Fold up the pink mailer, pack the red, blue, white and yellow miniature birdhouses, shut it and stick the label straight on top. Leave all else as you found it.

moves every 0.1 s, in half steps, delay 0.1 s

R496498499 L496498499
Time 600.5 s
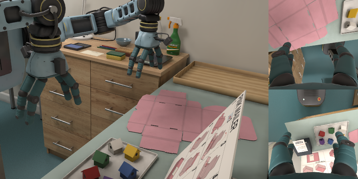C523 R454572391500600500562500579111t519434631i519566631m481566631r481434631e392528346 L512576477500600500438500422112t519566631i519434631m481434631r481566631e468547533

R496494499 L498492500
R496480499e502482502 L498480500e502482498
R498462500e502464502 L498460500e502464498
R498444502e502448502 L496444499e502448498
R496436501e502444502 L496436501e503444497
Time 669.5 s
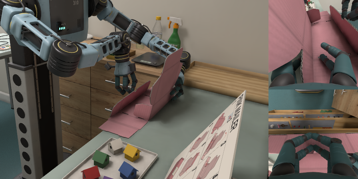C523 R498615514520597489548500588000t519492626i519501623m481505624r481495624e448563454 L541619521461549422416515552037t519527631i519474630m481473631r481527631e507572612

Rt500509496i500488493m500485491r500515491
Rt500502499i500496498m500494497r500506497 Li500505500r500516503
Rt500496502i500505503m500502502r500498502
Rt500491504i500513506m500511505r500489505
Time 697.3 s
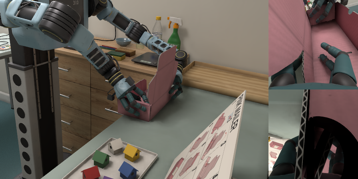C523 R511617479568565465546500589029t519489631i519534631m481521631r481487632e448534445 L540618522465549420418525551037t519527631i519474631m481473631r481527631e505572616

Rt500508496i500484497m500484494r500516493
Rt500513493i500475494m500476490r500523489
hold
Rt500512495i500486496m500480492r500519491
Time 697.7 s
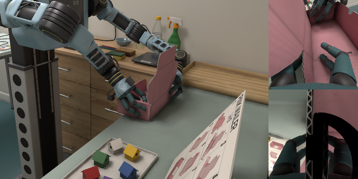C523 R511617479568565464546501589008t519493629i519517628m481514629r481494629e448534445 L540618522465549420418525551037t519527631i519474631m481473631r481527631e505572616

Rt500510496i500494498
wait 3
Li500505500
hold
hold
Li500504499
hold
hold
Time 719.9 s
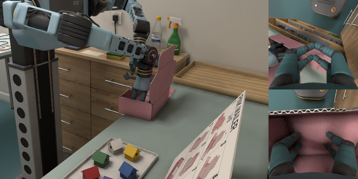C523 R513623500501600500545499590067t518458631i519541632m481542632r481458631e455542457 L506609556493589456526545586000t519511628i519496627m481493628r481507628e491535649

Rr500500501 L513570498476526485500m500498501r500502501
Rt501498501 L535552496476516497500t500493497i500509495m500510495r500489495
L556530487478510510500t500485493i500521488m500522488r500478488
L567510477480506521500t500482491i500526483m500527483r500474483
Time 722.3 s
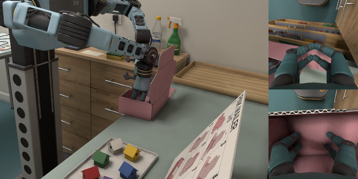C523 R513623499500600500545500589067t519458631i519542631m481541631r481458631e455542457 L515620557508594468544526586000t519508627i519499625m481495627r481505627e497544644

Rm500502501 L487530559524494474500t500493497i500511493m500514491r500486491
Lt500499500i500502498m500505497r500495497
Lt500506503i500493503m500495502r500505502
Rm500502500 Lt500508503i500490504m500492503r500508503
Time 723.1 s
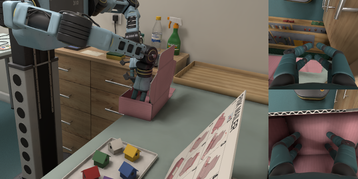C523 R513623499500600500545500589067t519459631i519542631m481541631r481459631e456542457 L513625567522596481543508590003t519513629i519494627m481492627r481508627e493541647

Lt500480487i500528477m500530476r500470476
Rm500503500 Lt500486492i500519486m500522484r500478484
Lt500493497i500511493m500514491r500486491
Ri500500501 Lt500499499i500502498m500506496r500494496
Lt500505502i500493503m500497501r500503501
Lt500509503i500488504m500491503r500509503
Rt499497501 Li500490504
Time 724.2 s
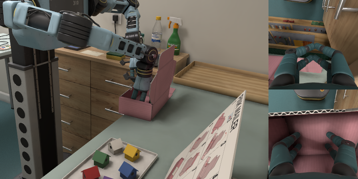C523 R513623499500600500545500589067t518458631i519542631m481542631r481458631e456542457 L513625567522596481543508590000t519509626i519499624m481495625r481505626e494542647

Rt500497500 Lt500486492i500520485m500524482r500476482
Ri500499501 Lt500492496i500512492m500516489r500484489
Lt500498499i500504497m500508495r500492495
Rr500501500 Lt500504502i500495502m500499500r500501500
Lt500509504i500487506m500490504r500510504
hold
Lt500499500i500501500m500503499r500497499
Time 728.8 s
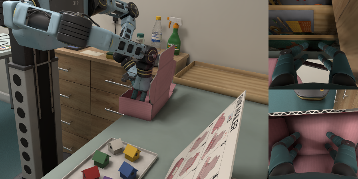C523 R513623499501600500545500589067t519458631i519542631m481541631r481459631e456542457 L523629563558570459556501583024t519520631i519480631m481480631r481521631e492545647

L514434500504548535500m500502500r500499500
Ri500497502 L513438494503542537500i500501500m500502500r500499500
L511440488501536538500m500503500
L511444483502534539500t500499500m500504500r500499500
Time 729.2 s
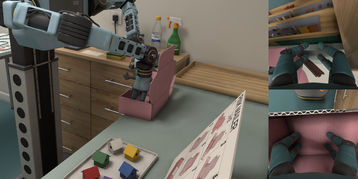C523 R513623499501600500545500589067t519458631i519542631m481542631r481458631e456542457 L524619564532581451573512567022t519519631i519481631m481480632r481519631e488532650

L507444478504532543500m500504499
Rm500501500 L503440469506530549500m500505499
Rm500498500 L495436460508524555500
Rt501499501m500497500 L487434448511510560500
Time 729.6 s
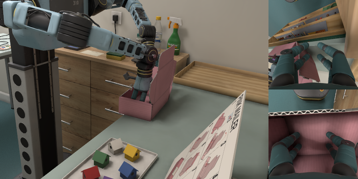C523 R513623500500600500545500589067t519458631i519541631m481545631r481458631e456542457 L524611561507587451578526557021t519518631i519481631m481483631r481519631e489531650

Ri500498501 L486436440511496560500
L499454431508476552500m500499500
Rm500498500 L517474424504460543500
L532492421502448532500m500498500e542558448
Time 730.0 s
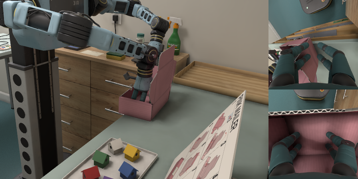C523 R514623500500600500545500589067t519458631i519541631m481543631r481458631e456542457 L523602552481587455564546561021t519518631i519481631m481485631r481519631e497543644

L537502425499446524500m500497500
Rt500500501m500497500 L528504445500460514500
Lm500497500
hold
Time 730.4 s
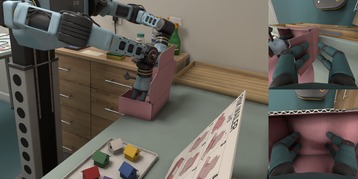C523 R514623500500600500545500589067t519458631i519541631m481543631r481458631e456542457 L528602541482585450539553576020t519518631i519482630m481482631r481519631e503551636

Rt499500500 Li500499501m500499500
Rm500497500 L501500497
hold
L501500490503500498500t500512500i500485501m500488501r500512500
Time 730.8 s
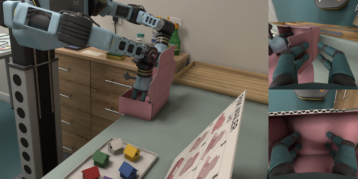C523 R513623499500600500545500589067t518458631i519542631m481542631r481458631e456542457 L528602540482585450537553576020t519518631i519482631m481482631r481519631e503552635

Rm500497500r500501500 L499498481510498493500t500519500i500475500m500481501r500518500
Rm500497500 L497498471519498489500i500473499m500483500
Rt500501500m500497500 L493498464526498485500i500477498
L491502461532498483500i500483498
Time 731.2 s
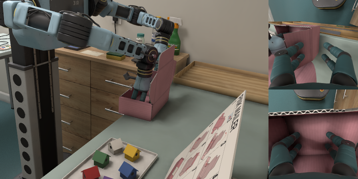C523 R513623499500600500545500589067t518458631i519542631m481542631r481458631e456542457 L528602538486588455539546580055t519535631i519465631m481466631r481534631e505553633

L486504461537498483500i500487498
Ri500498501 L487508463537496483500i500492499
L488514467535496484500i500496500
Rr500501501 L488520472532496483500i500499500
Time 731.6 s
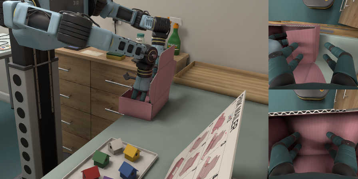C523 R513623499500600500545500589067t518458631i519542631m481541631r481458631e455542457 L526602533495596473541526587068t519537631i519453629m481463631r481537631e511557622

Rt500501501 L489524476530498484500i500502501
L491526479527498487500i500504501
L494530484522498490500i500506501
L496532491516498492500i500506501
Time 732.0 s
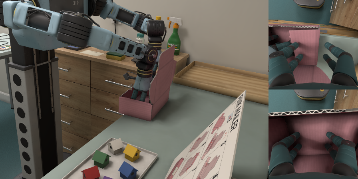C523 R513623499500600500545500589067t519458631i519542631m481541631r481458631e456542457 L525606530503599489541508591066t519537631i519455630m481463631r481537631e514560611

L498536494513498494500i500507501
L498538497511500498500i500507501
L502540499i500506501
L502542503505500504500i500505501
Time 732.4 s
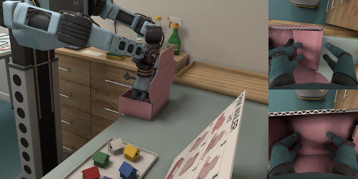C523 R513623499500600500545500589067t519458631i519542631m481541631r481458631e456542457 L524612529506600497541501591060t519537631i519461631m481463631r481537631e515562606

L507542510504500507500
Rm500498501 L508542516503500508500i500502500
L511540519503500508500
L509534518503500505500
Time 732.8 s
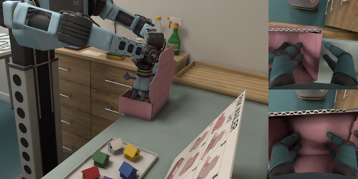C523 R513623499500600500545500589067t519458631i519542631m481541631r481458631e456542457 L525618531502600499541500591056t519537631i519465631m481463631r481537631e514564606

Ri500497502
Li500501500
Rm500499501 Li500501500
Li500499500
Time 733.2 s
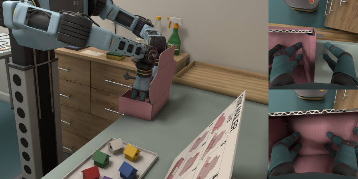C523 R513623499501600500545500589067t519459631i519542631m481541631r481459631e456542457 L526622533500600500541500591057t519537631i519464631m481463631r481537631e513565607

hold
Rm500499500 L502502499t500495500i500501500m500505500r500495500
Ri500496501r500500499 L503502501i500501500m500501500
L504500502t500495500i500501500r500495500
Lt500495500i500500499r500495500
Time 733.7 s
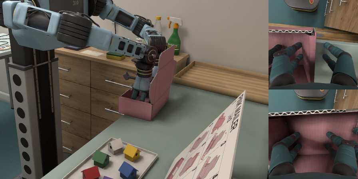C523 R513623499501600500545500589067t519459631i519542632m481542632r481459631e456542457 L526622533500600500541500591054t519534631i519463631m481464631r481534631e513565607

Lt500495500i500500499r500495500
Ri500496500r500499500 Lt500495500i500501500m500501500r500495500
Lt500495500i500501500m500501500r500495500
Lt500495500m500501500r500495500
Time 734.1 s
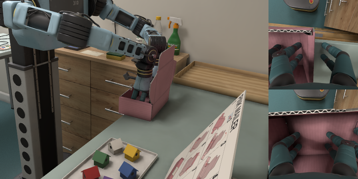C523 R513623499500600500545500589067t519458631i519542631m481541631r481459630e456542457 L526622533500600500541500591050t519528631i519462631m481462631r481529631e513565608

Rm500499500 Lt500495500i500501500m500501500r500495500
Rt501500500 Lt500495500m500501500r500495500
Lt500495500r500495500
Lt500495500r500495500
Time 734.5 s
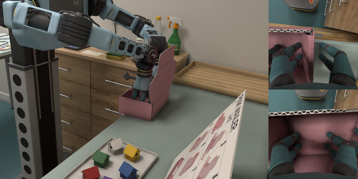C523 R513623499500600500545500589067t519458631i519542631m481541631r481458631e456542457 L526621533500600500541500591044t519522631i519462631m481462631r481523631e513565608

Ri500496501 Lt500495500r500495500
Rt500500501 Lt500495500r500495500
Rm500500501r500500501 Lt500495500r500495500
Lt500495500r500495500
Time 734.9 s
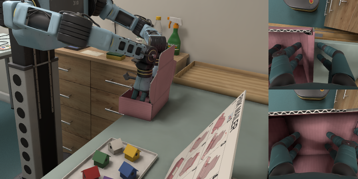C523 R513623499500600500545500589067t519458631i519542631m481541631r481458631e456542457 L526621533500600500541500591038t519516631i519462631m481462631r481518631e513565608

Lt500495500r500495500
Lt500495500r500495500
Lt500495500r500495500
Ri500495502 Lt500495500r500495500
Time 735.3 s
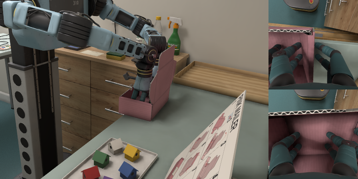C523 R513623499501600499545500589067t519458631i519542631m481541631r481458631e456542457 L526621533500600500541500591032t519510631i519462631m481462631r481512631e513565608

Rt499500501m500501501 Lt500495500r500495500
Lt500499500r500495500
Rm500501500 Lt500495498i500508500m500508500r500494498
Lt500488493i500521497m500521497r500484491
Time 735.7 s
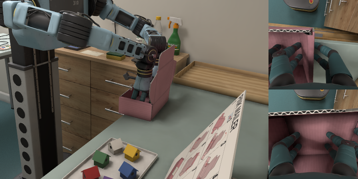C523 R513623499500600500545500589067t519458631i519542631m481541631r481458631e456542457 L526621533500600500541500591029t519507632i519462631m481462631r481507631e513565608

Rt500501500r500501499 Lt500481489i500533492m500533492r500475483
Lt500480488i500531491m500531491r500473481
Li500528491m500528491
Ri500496501m500502500 Li500519494m500519494r500477484
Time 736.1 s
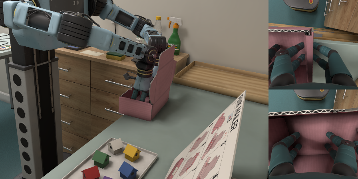C523 R513623499500600500545500589067t519457631i519541631m481540631r481459631e455542457 L527622534500600500541499591004t519501628i519481629m481480629r481500628e513565608

Rr500499500 Lt500481490i500517494m500517494r500475484
Rm500503500 L497496492
L497498492
Rt500503500i500497501m500504500 L497502492
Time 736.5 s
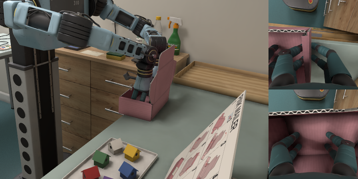C523 R514623500500600500545500589067t519457631i519541631m481540631r481459631e455542457 L527622534500600501541499591003t519499629i519480629m481479629r481499628e513565608

L498504494
Ri500497501 L498506494
Ri500497501
Rm500504500r500499501
Rt500503501
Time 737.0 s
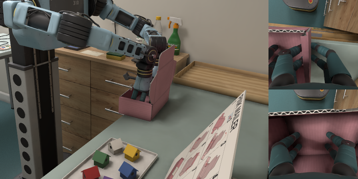C523 R513623499500600500545500589067t519458631i519542631m481541631r481459631e455542457 L527622534500600500541500591003t519499629i519479629m481479629r481499628e513565609

hold
hold
hold
Rm500500501 L501500497
hold
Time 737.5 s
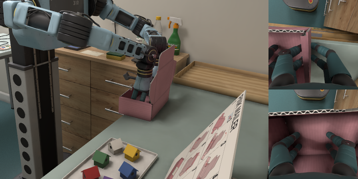C523 R513623499500600500545500589067t519458631i519542631m481544631r481459631e456542457 L527622534500600500541500591003t519499629i519479629m481479629r481498628e513565609

Rm500499501r500498501 Li500519492m500519492r500478484
hold
Rm500498500 L501500497
Rm500497500
Rt499503501r500497500
Rm500496500
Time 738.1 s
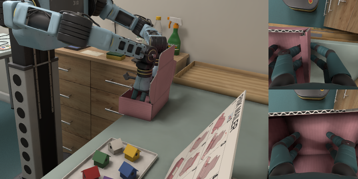C523 R513623499500600499545500589067t519458631i519542631m481544631r481459631e456542457 L527622535500600500541500591003t519498629i519478629m481478629r481497628e513564609

L501500497t500485491i500521492m500521492r500479486
Ri500497502m500496500
Rt500504500m500495500
hold
Rm500496500
Rm500497500 L499502496t500491495i500512496m500512496r500488492
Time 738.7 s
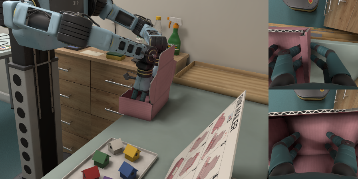C523 R513623499500600500545500589067t518458631i519542631m481541631r481458631e456542457 L527622535500600500541500591003t519498629i519478629m481478629r481497629e513564609

L498504494t500499500i500501500m500501500r500499500
L497504492t500502500i500498500m500498500r500502500
Lt500504500i500496500m500496500r500504500
Rm500499500 Lt500513500i500490501m500490501r500514500
Rm500500501 Lt500521500i500489501m500490501r500521500
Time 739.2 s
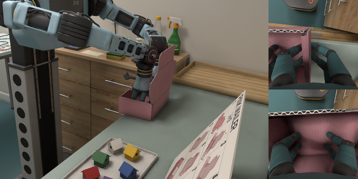C523 R513623499500600500545500589067t518458631i519542631m481540631r481458631e456542457 L527622534500600500541500591009t519501630i519476630m481476630r481501629e513565609

Lt500520500i500495501m500495501r500520501
Ri500496501m500501500r500499499 Lt500510501i500501501m500501501r500511501
Rm500501500 L501502497t500501501i500506500m500506500r500503501
L499500496i500509500m500509500
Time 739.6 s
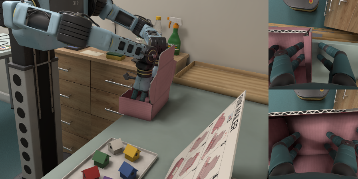C523 R513623499500600500545500589067t519459631i519542631m481540631r481458631e456542457 L527622534500600500541500591037t519522630i519469631m481468631r481520630e513565608

Rm500501500r500501500 L498500494i500510500m500510500
L497498492
Rm500502500 L497498492
L497498492
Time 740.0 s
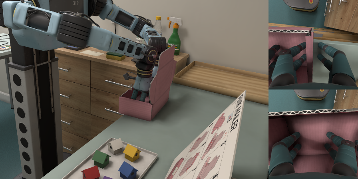C523 R513623499500600500545500589067t519459631i519543631m481540631r481458631e456542457 L526622533500600500541500591024t519519631i519479631m481479631r481520631e513565608

Rt500502500 L498500494
Ri500495500 L499500496
Ri500494501m500503501
hold
